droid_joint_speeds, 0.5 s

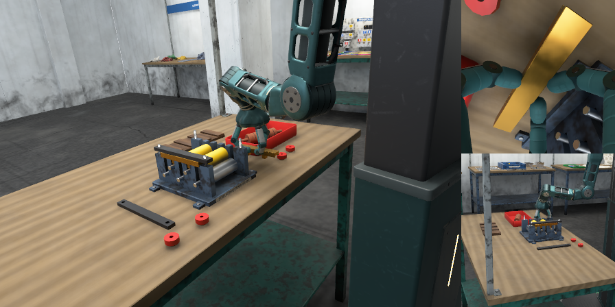R joints 2 2 98 -38 -87 -108, 406 -82 45, 0 0 -100, -24 97 0, 26, tips 0 -26 138, 16 10 135, -17 10 135. Torso joints 823. Base. Camera -323 510 411, 77 -53 -36, -59 -80 -9

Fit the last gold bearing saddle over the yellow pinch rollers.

[-0.41, 0.25, 0.29, -0.14, -0.67, -0.06, 0.92, 0.000, 0.000, 0.000, 0.000, -0.002, 0.002, -0.002, -0.002, 0.002, 0.000, 0.000, 0.000, 0.000]
